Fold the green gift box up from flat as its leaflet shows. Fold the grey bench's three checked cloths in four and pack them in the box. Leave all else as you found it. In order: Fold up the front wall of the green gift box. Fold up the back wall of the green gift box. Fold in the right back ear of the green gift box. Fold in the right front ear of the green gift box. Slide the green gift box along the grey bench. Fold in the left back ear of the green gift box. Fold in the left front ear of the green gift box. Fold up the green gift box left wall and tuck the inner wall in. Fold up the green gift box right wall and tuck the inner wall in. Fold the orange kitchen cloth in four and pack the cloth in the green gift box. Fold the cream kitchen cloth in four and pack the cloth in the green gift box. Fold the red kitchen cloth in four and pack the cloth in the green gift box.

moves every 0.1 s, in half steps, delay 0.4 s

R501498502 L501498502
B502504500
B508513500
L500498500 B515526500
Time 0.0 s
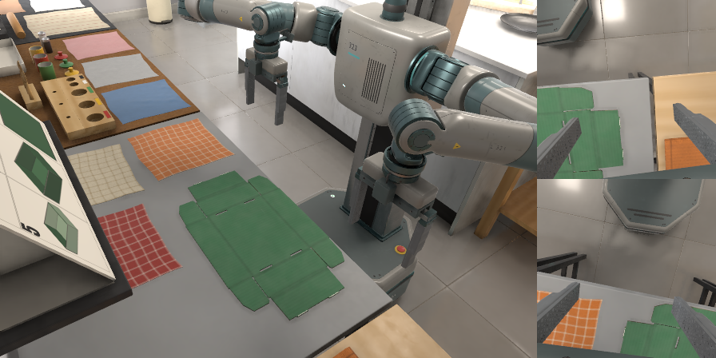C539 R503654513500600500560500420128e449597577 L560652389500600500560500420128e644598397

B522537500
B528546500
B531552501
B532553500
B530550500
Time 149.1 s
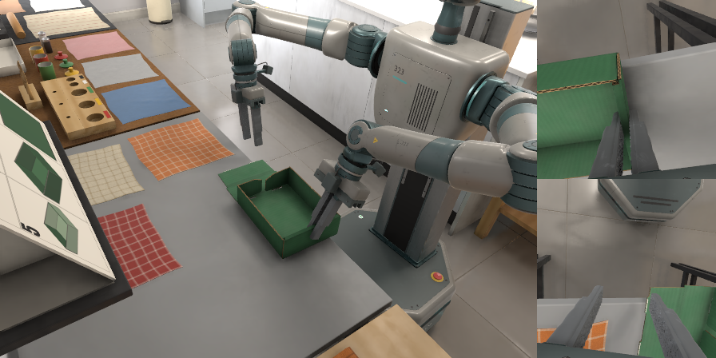C539 R495682516513597478549474417065e487619616 L532682420463590477552499414009e608595373

R505498497 L504500499
R505498495
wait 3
L502500499500500500510
L502500499500500500503
L502498499500500500507
L502494499
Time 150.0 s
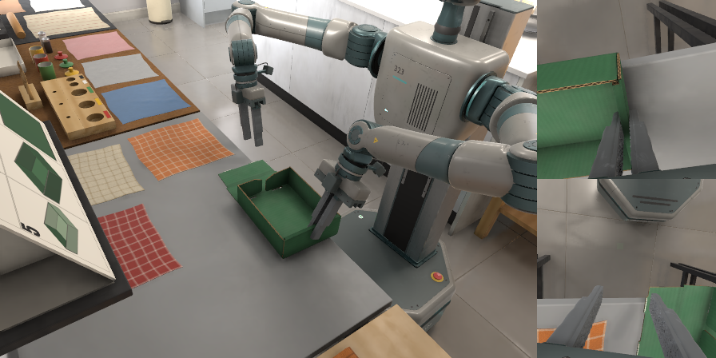C539 R495682516513597478549474417065e487619616 L533682420463590477552499414009e608595373

L502486499
L502458501499504498500
L502430501498510493500e516446509
L499422502499520489500e517440513
L497434503498528485495
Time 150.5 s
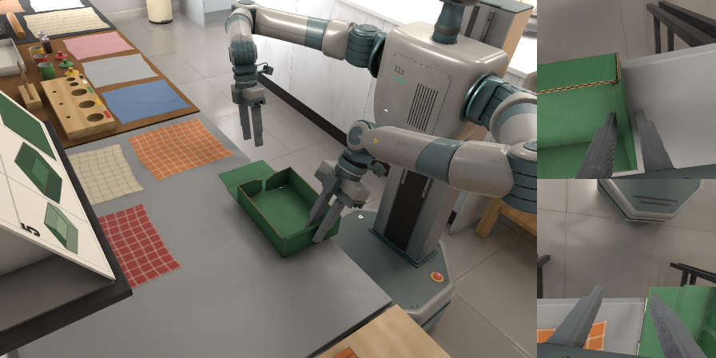C539 R495682516513597478549474417065e487619616 L533682420463590477552499414026e609595373

L495462505499534487500
L492482506502538494497
L491496510504540499500
L491500510504542501497
L490502514504542501500
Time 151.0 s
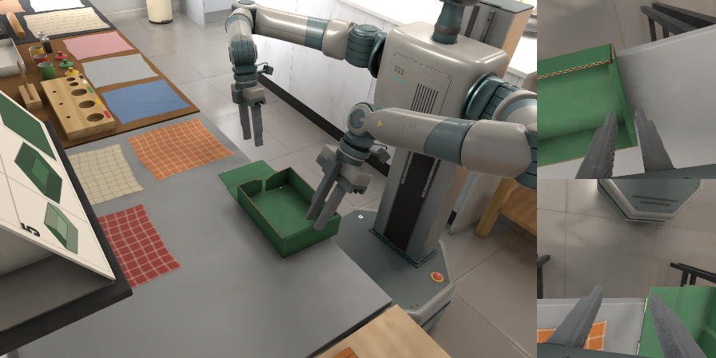C539 R495682516513597478549474417065e487619616 L533671420466592479543496410021e611586374

L488502513504542501497
L488504515504542499500
L488504515504540499500
L489504516506540502500e506518493
L489504516506542502496
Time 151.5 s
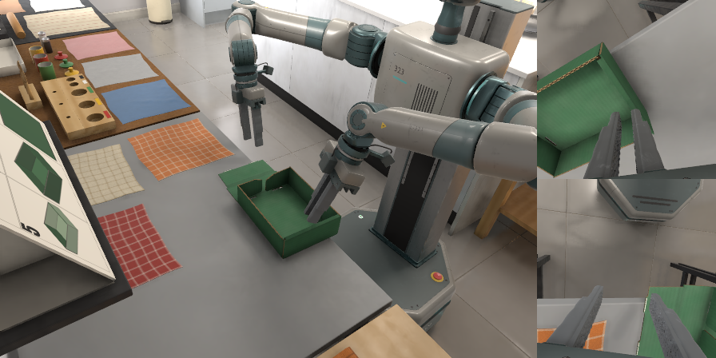C539 R495682516513597478549474417065e487619616 L530669422464593491515496401015e616587372

L491506518506542502500
L491506518504542501500
R502500501 L489506518504542501500
R500504500 L489506518504542501494
R498512499 L491508516504542501500
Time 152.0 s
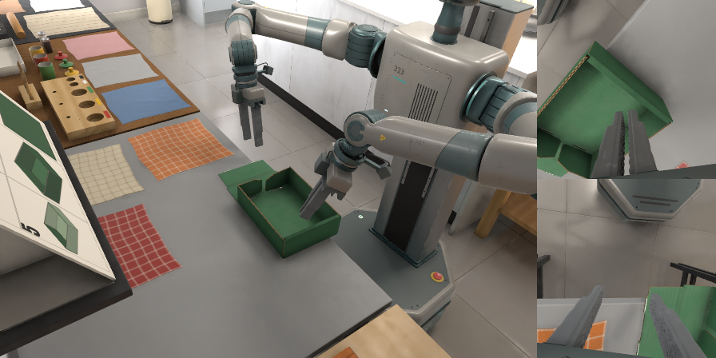C539 R495682516513597478549474417065e487619616 L527670425464593505484500401006e618591370

R496522499 L493508517506540502500
R494532498500498500500 L493510517507540504500
R494536498 L489510516508538508500e495536495
R497538497 L489514516509538513500e500544492
R499534498 L488516515510536517500e505548491
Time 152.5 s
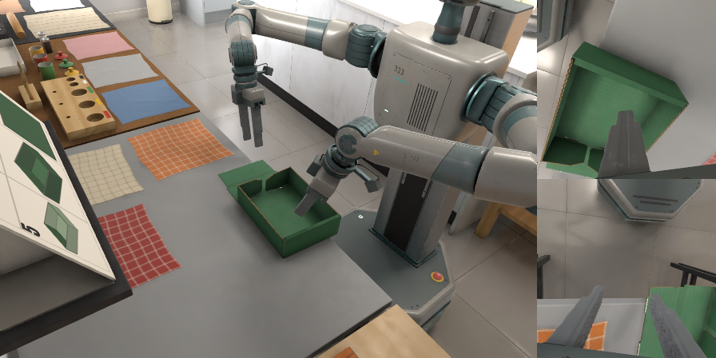C539 R495683516513597478549474417065e487619616 L525672429468593519455503411000e616597369

R503534497 L489522518512536518500e507554489
R502534499 L492528514512536518500
R505530497 L492534512512534518500
R505526497 L497544512510532515500
R503516497 L500552508507522512500
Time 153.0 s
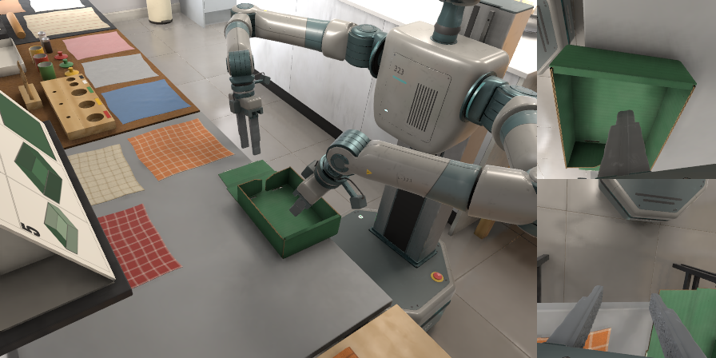C539 R494690515513597478550474417065e486622615 L522675433470589533431504428000e616605368

R502508499 L501556504504512507500
L502548501
L502534501
L502518501
L502512501
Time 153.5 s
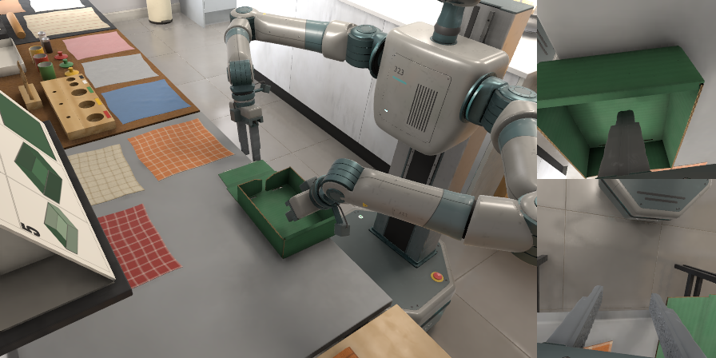C539 R494697515513597478550474417065e486625614 L520683435470583548416500446000e617618366

hold
hold
L502514501
hold
hold
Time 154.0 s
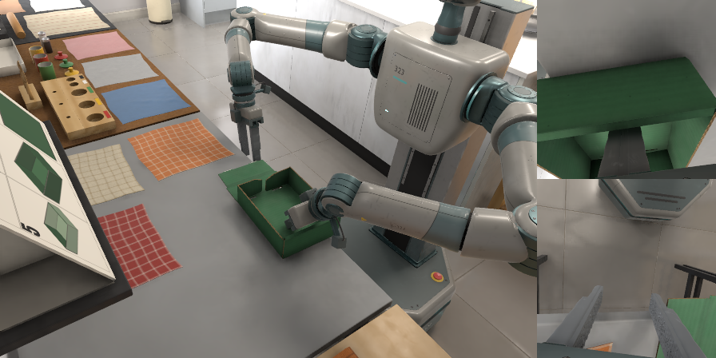C539 R494697515513597478550474417065e486625614 L520689435469581549415499448000e617622366

R504498495
R507498489
R509498488
R508498488
R506496491
R504492493
R504486493
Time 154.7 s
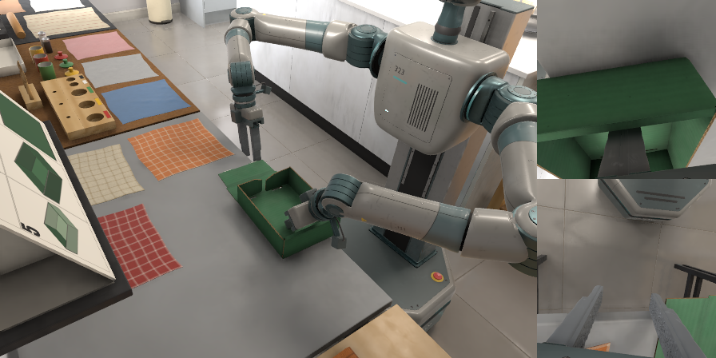C539 R495697514513597478550474417065e486625614 L520689435469581549415499448000e617623366

R504482493
R506476491
R507474489
R508470488e494484490
R510470486
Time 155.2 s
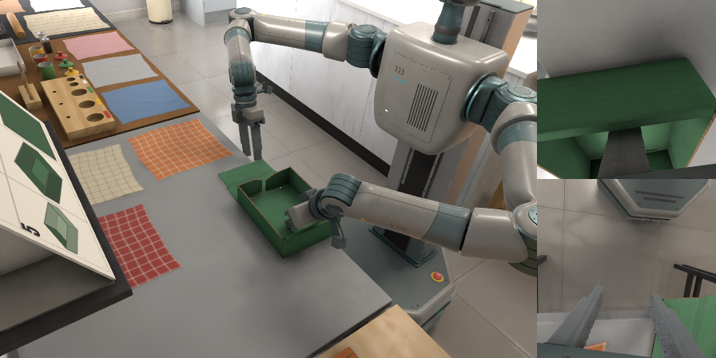C539 R495696513513597478550475417064e485625612 L520689435469581549415499448000e617623366

R511470484
R511472482
R512474478
R515474477
R515476475
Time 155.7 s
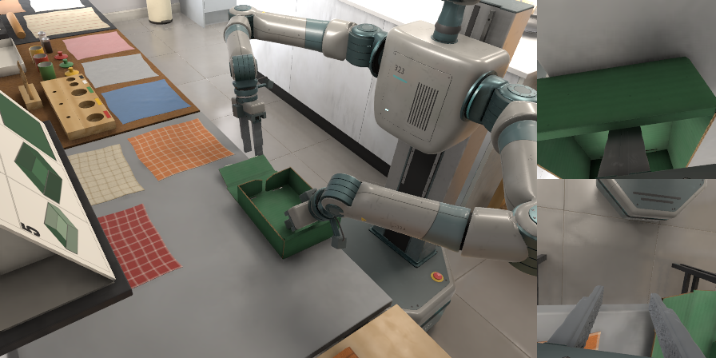C539 R496691512513597478550475417063e484622611 L520689435469582549415499448000e617622366

R515478475
R515484477
R514484479
R514478479
R517470476
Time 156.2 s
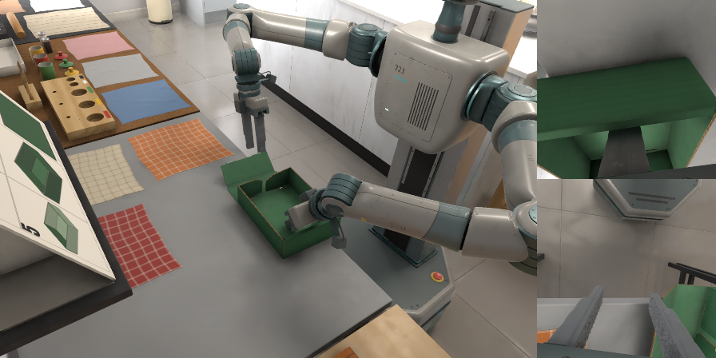C539 R498685509513597478550474417064e483620608 L520689435469582549415499448000e617622366

R521464470
R525462463
R526464459
R528466458e484476446
R526470459
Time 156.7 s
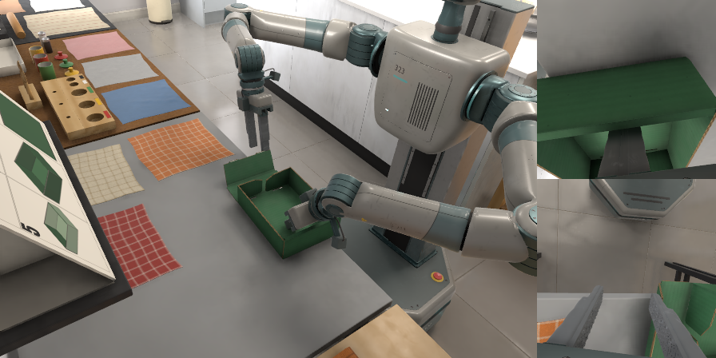C539 R501680504513597478550474417064e481619604 L520689435469581549415499448000e617622366

R525472463
R525476463
R525480461
R529484456
R529488454
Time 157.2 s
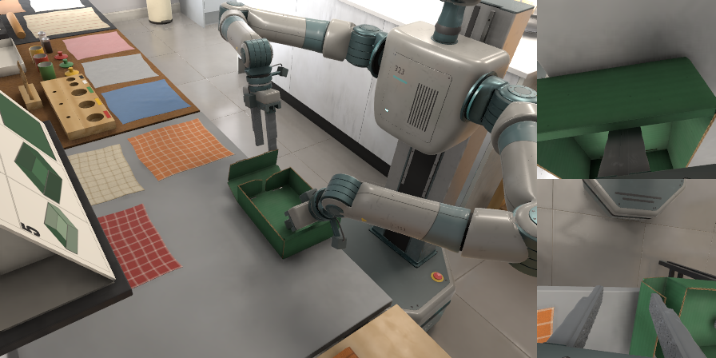C539 R506673496513597478550475417064e477614594 L520689435469581549415499448000e617623366

R529494454
R529500454
R529504456
R528508460
R520508472
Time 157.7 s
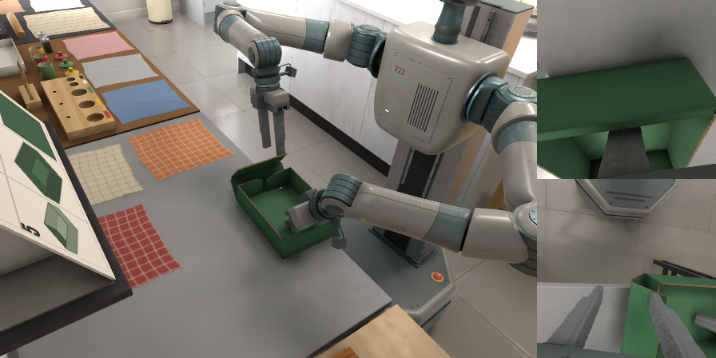C539 R511669487513597478550474417064e475612583 L520689435469581549415499448000e617623366

hold
hold
hold
R497502495502498501497
R492504490
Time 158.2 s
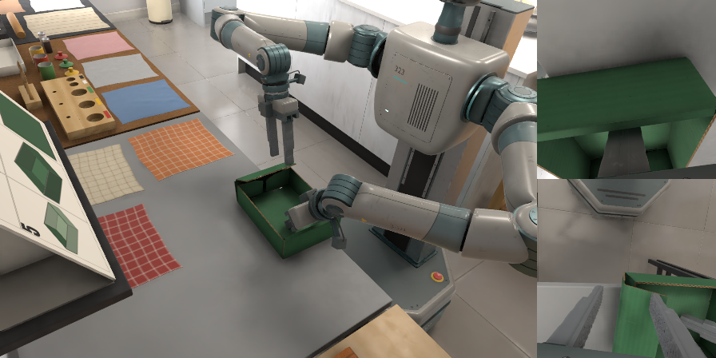C539 R516670479513597478550474417065e474611572 L520689435469581549415499448000e617623366

R484506481502500501497
R476508475500500500494
R471508471e499504481
R467510470500500500497e499502481
R467510470
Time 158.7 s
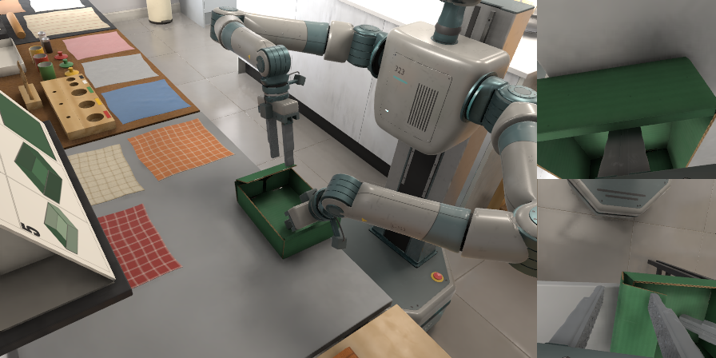C539 R516671478513597478551474418059e473611570 L520689435469581549415499448000e617623366

R468510473
R470510473499502502500
R473510478
R479510484
R484510489
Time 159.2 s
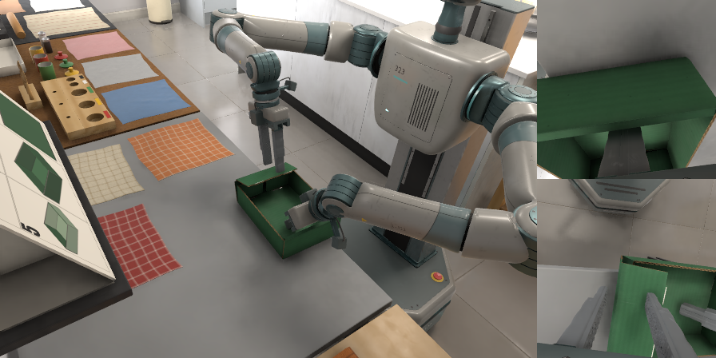C539 R510672472514597478551474418053e473612567 L520689435469581549415499448000e617622366

R491506494
hold
hold
hold
R500502500
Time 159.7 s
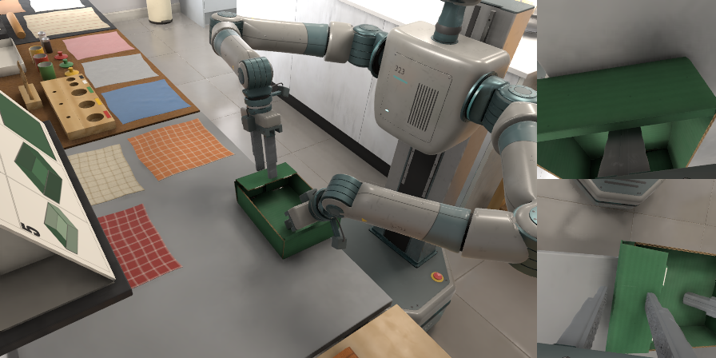C539 R505674468513597478550474418053e473614565 L520689435469581549415499448000e617622366

R502504499
R503508497
R503512497
R503514497
R502514499
R502512499
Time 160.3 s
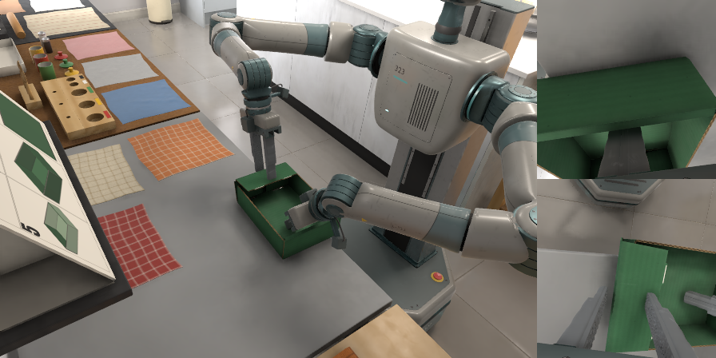C539 R505675468513597478550474417053e473614564 L520689435469581549415499448000e617622366

R500508500
hold
hold
hold
hold
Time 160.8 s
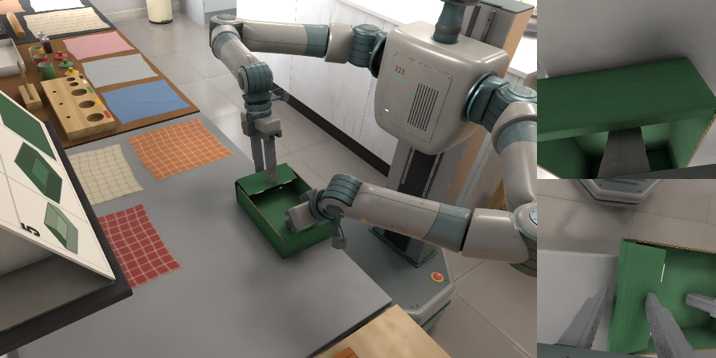C539 R505677467513597478550474417053e473615564 L520689435469581549415499448000e617622366

R500502500502500501495
R502506499504500501500
R502508499505500504495
R503508497505500504500
R503510497507500506495
R503510497509500505500
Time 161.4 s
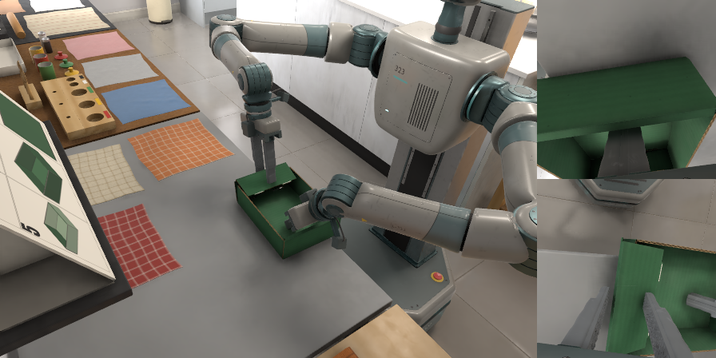C539 R505678467513597478550475417048e473615563 L520689435469581549415499448000e617622366

R502512499509500505494
R502514499511500507500
R502516501512500508492
R502518501516500511500
R500500500498500499500 L500500500500500500500
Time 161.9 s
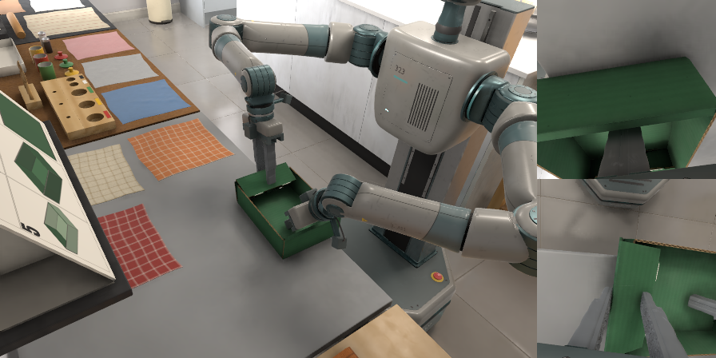C539 R505678466511598482551479417039e473614560 L520689435469581549415498448000e617622366

R499498502493500496500
R499498502491500494492
hold
R502500501500500500500
hold
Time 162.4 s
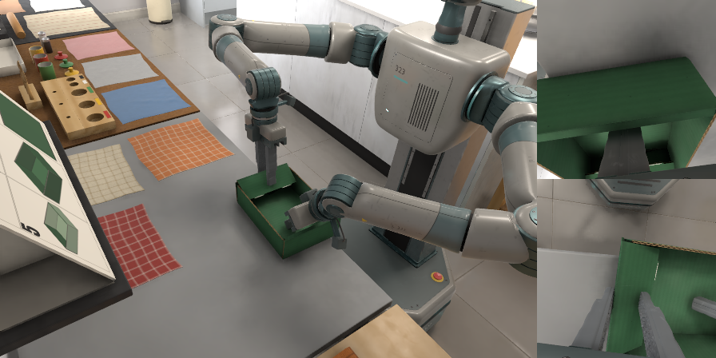C539 R506678466508599486551484416035e473612555 L520689435468581549415499448000e617623366

L501502502
R502498501500500500510 L501504502
R502498501502500501500 L501508502
R502498499505500504500 L501510502
R503498497507500506500
R503498497509500506491 L501512502
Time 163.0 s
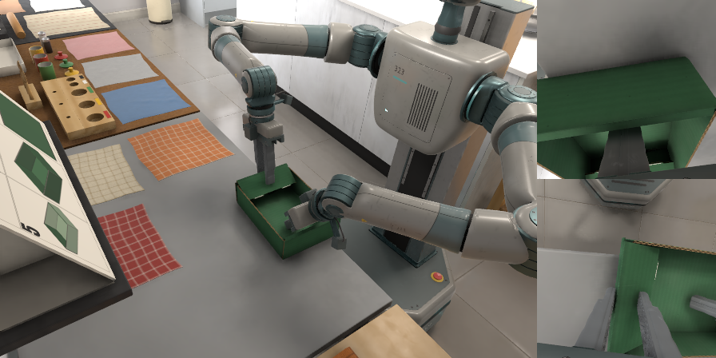C539 R505678466510598484551481416031e473614558 L520689435469581549415498448000e618622366

R504498495511500507500
R503498497511500505500
R503498497511500505500
R503498497511500507500
R502498499509500506500
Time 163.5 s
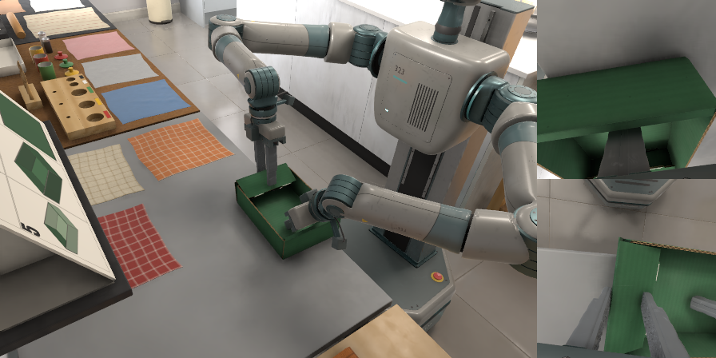C539 R506678466507599487551485416040e473613555 L520689435468581549415498448000e618623366

R502500499507500506500
R500500500505500504500
hold
hold
hold
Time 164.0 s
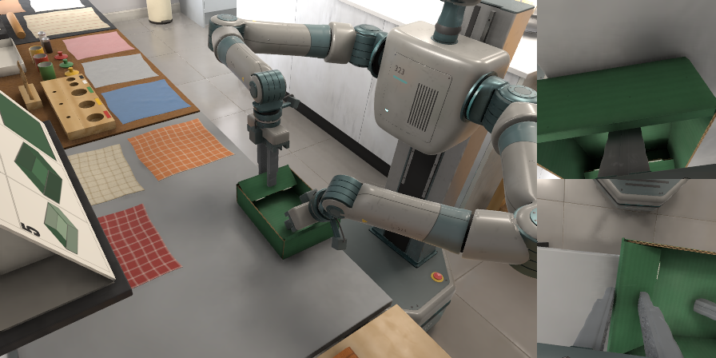C539 R506678465503600495552494415034e474610548 L520689435468581549415498448000e618623366

R500502500502500501500
R500504500504500501500
R500506500505500504500
R500508500
R499510502
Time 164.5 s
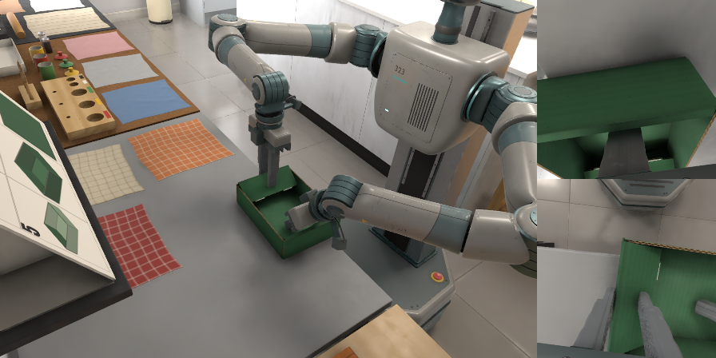C539 R506678465501600497552497415033e475609546 L520689435468581549415498448000e618623366

R499510504502500501497
R498512506
R498510506
R499508504
hold
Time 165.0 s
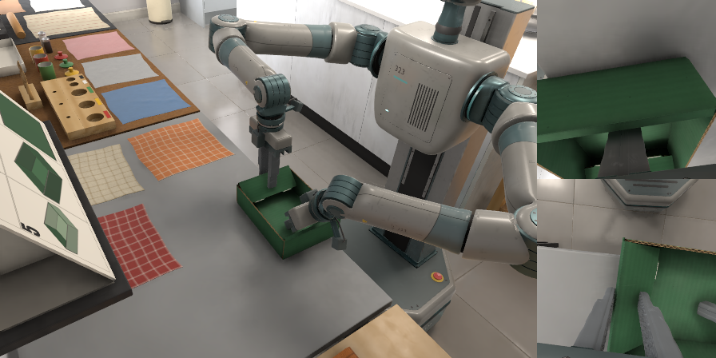C539 R506679465500600500552500415033e475609544 L520689435468581549415498448000e618623366

hold
R501502502500500500497
hold
R501502502500500500497
hold
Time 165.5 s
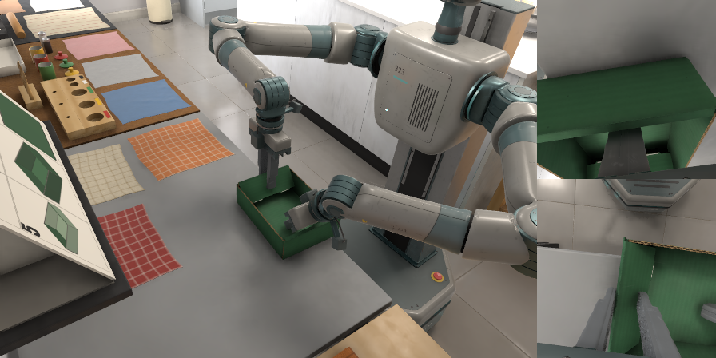C539 R506680465500600500552500415030e475610544 L520689435468581549415498448000e618623366

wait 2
R499506502
R499508504500500500497
R498510506
R499510504500500500497
R498510506
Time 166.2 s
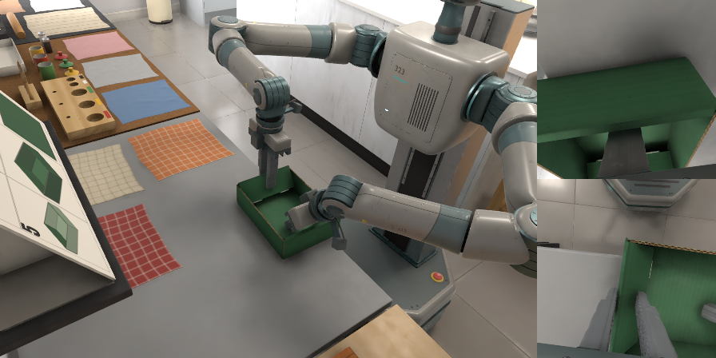C539 R506680465500600500552500415026e475610544 L520689435468581549415498448000e618623366

R498510506500500500497
R498510506
R498510506500500500497
R498510506
R498510506500500500497
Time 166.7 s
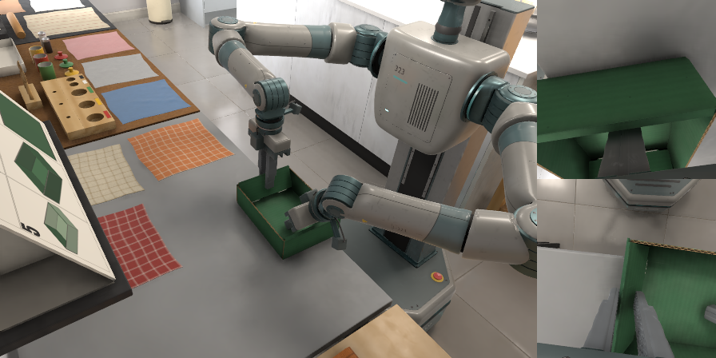C539 R505681466500600500552500415021e475611545 L520689435468581549415498448000e618623366

R498510506500500500497
R498508506500500500497
R498508506499500504497
R498508506495500509497
R496508505491500518497
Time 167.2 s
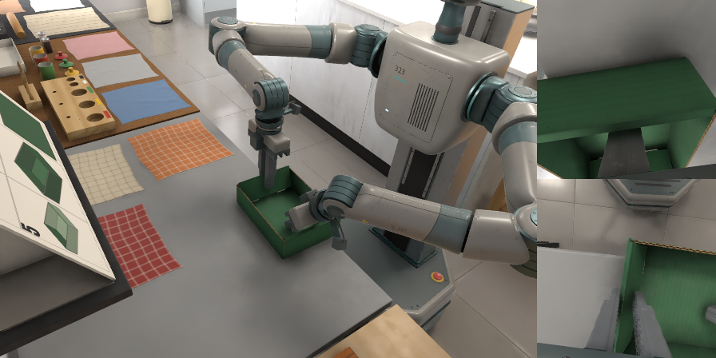C539 R505682466500600500552500415018e475611545 L520689435468581549415498448000e618623366

R496508505487500523497
R496508505486500527497e498490506
R494508507486500529497e499490504
R494508507483500531497e503492497
R494508507483500531497
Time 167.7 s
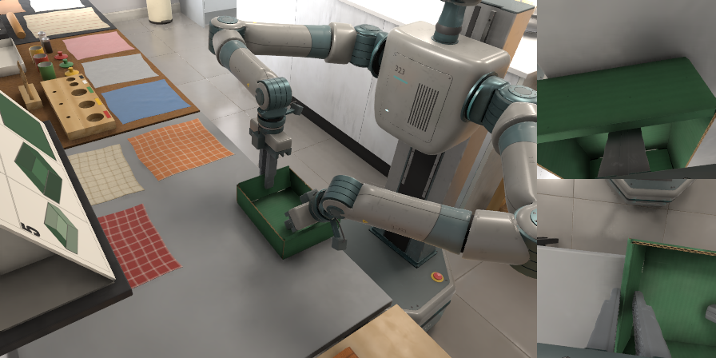C539 R505682466495600496552499415018e475611547 L520689435468581549415498448000e618623366

R495508505486500527497
R495508505490500522497
R495508505491500518497
R495508505494500513497
R496508505498500508497
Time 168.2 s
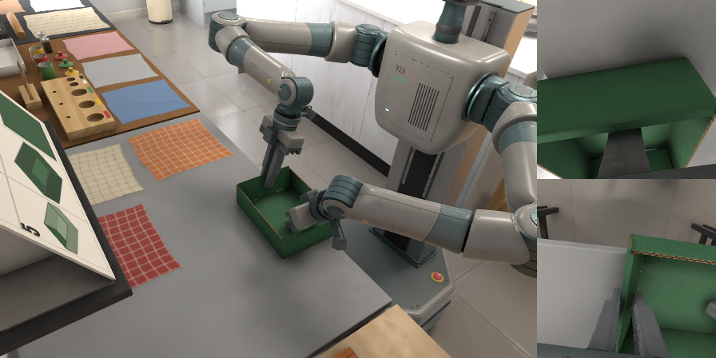C539 R505682466475595484552499415016e475608547 L520689435468581549415498448000e618623366

R497508503501500504497
R497508503501500502497
R497508503502500501497
R497508503502502501497
R497508503502502501497
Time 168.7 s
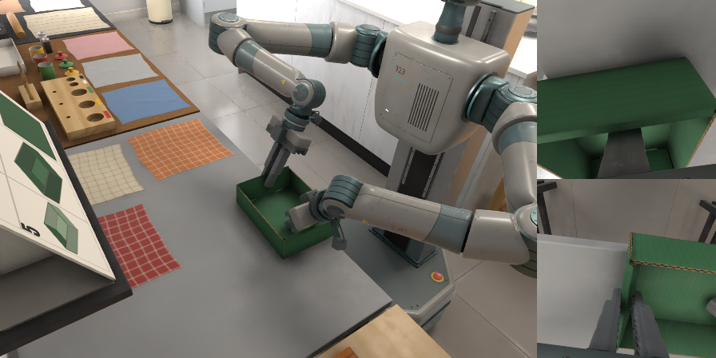C539 R505682466463590477552499415015e475609546 L520689435468581549415498448000e618623366

R497508503500500500497
R497508503500500500497
R497508503500500500497
R497508503502500501497
R497508503502500501497
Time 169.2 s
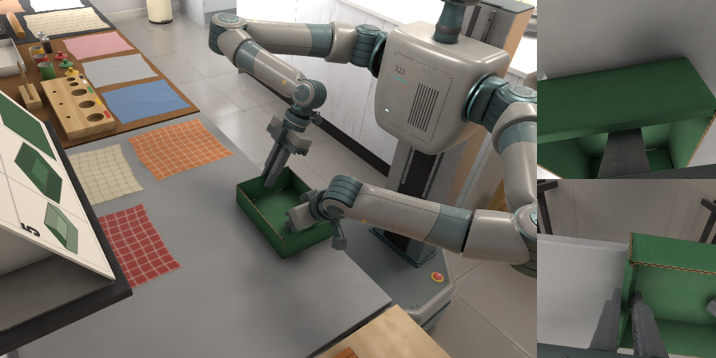C539 R505682466463590477552500415014e475609545 L520689435468581549415498448000e618623366

R497506503502500501497
R497506503500500500497
R497506503500500500497
hold
R497506503502500501497
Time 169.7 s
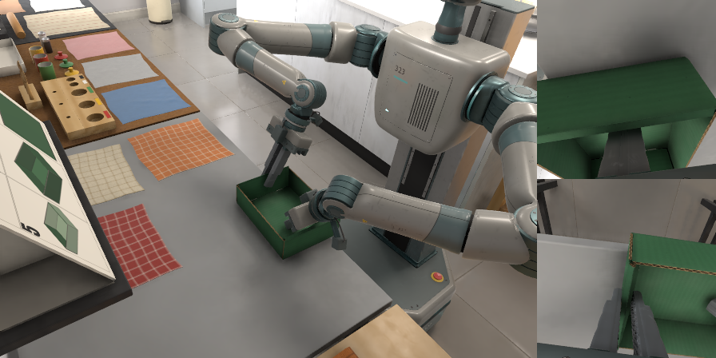C539 R505682466463590477552500415014e475609546 L520689435468581549415498448000e618623366

hold
R497506503502500501497
hold
R497506503500502500497
R497506503500502500497
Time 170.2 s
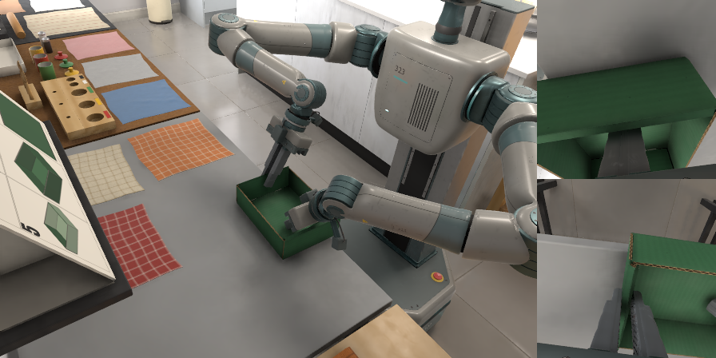C539 R505682466463590476552499415013e475609546 L520689435468581549415498448000e618623366

R497506503500500500497
R498506501502500501497
hold
R498506501502500501497
hold
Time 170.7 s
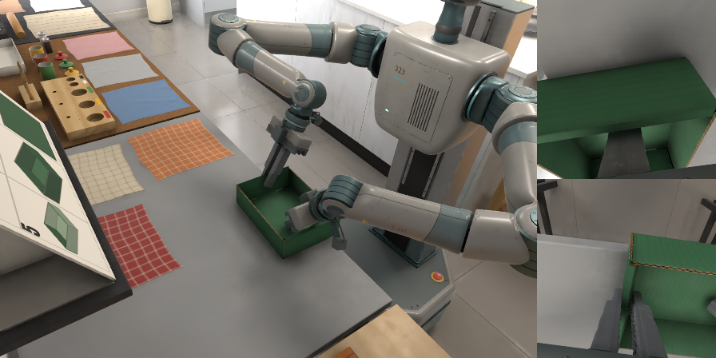C539 R505682466463590477552499415013e475609546 L520689435468581549415498448000e618623366

hold
hold
L501508502
L501504502499500496500
L503494503498500493500
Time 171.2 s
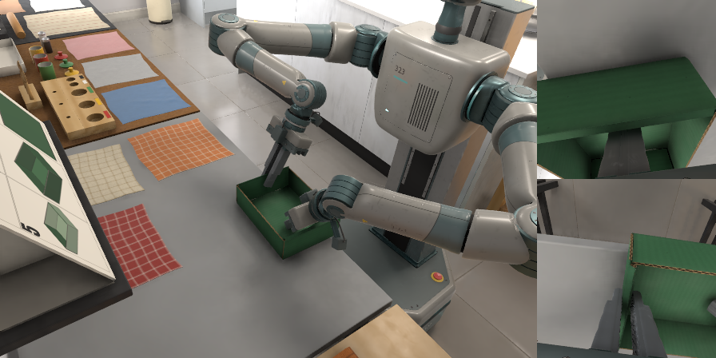C539 R504682467463590477552500415012e475609545 L520689435468581549415498448000e618623366

R498506501500500500497 L501482502496502491500
L495464505488502484500
L481444507479504478500
L468434512472506472500e397414551
L459434520471506469500e382412567
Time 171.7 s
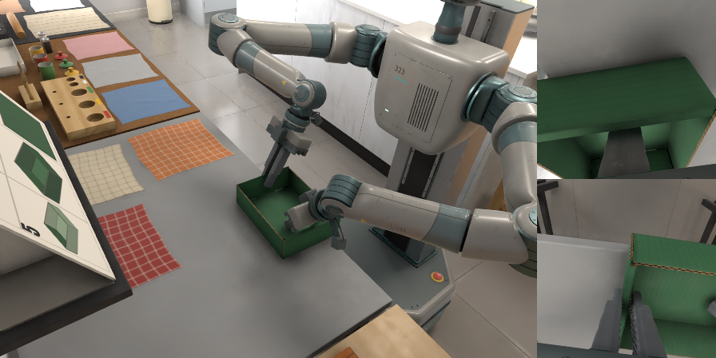C539 R504682467463590477552500415012e475609545 L520689435469582549415499448000e617623366

L453442529473506470500e376416582
L448452538475504470500e378436591
R499504502 L441460548475502470500e373444608
L437466557474502472500
L434472567474502472500
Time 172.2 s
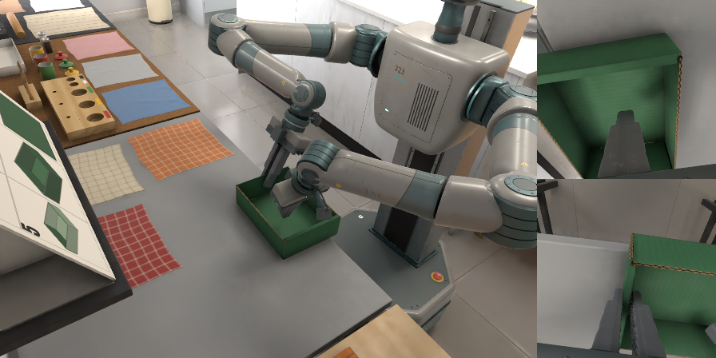C539 R504682466463590477552500415011e475609546 L516678436484591538413506450000e602609373

L434478573476502475500
R499504502500500500497 L438492576481502478500
L445506574486502484500e410512633
L460518555490500491500
L479522532495500496500
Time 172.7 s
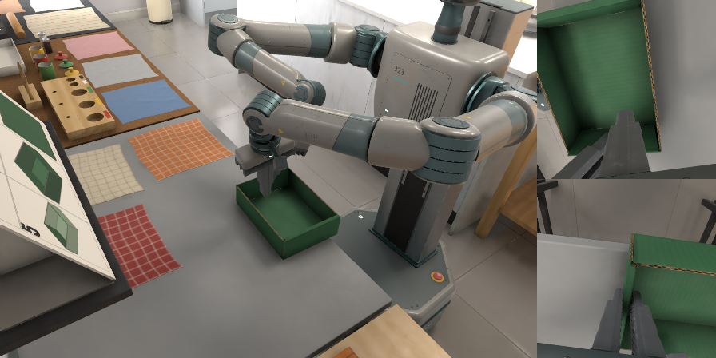C539 R504682467463590477552500415011e475609546 L503670446506598521415516450000e576597396

L493518511
L500512500
L502510499
L502508499
L502508499
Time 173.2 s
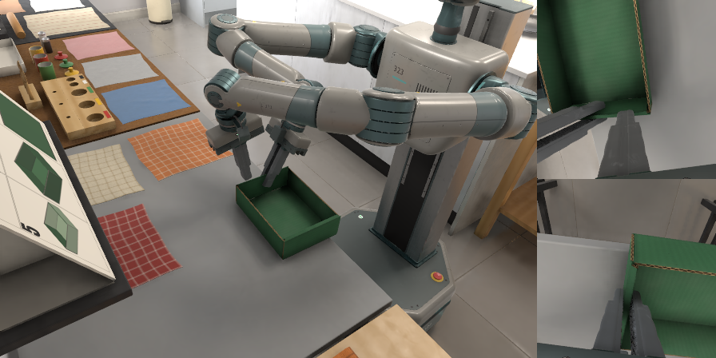C539 R504682467463590476553499415010e475609546 L492671460518598510417521449000e558598420

L503508497
L503510497
L505512495
L505514495
L506516493
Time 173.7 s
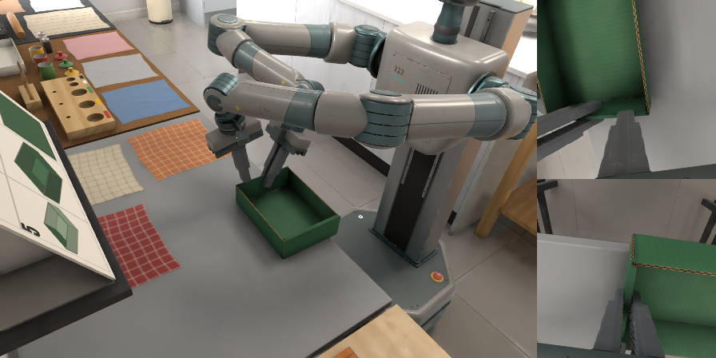C539 R504682467463590477552500415010e475609546 L492673460518598510416521449000e558600420

L506518493
R502502501500502500497 L506520493
L506520493
hold
R502502501500500500500
